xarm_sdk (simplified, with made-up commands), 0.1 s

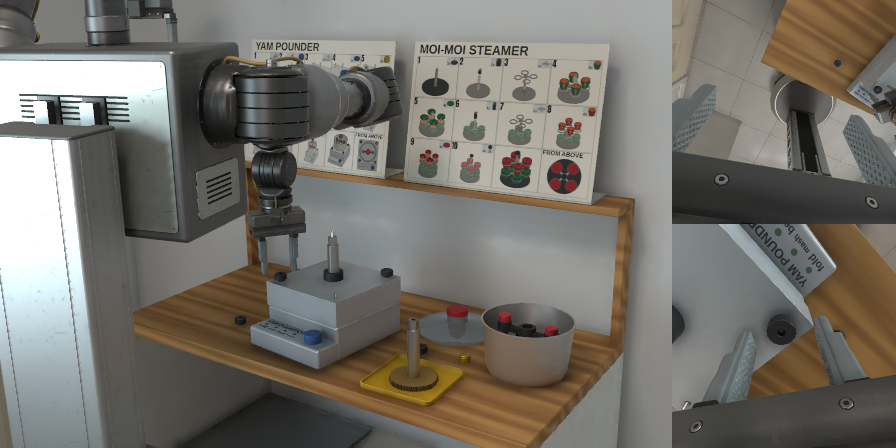R 468 -48 159, 0 0 -100, -65 76 0, 50. L 559 297 590, 0 0 -100, 0 -100 0, 110. Camera -965 -808 703, 88 39 -27, 39 -92 -3
right.set_servo_cartesian([467.8, -47.8, 159.4, -179.9, 0.0, -139.2])
right.set_gripper_position(388)
left.set_servo_cartesian([559.3, 297.0, 589.7, 180.0, 0.0, 0.0])
left.set_gripper_position(850)

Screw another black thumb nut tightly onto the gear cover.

right.set_servo_cartesian([468.1, -46.3, 181.2, -179.9, 0.0, -130.7])
left.set_servo_cartesian([559.4, 297.0, 589.7, 180.0, 0.0, 0.1])
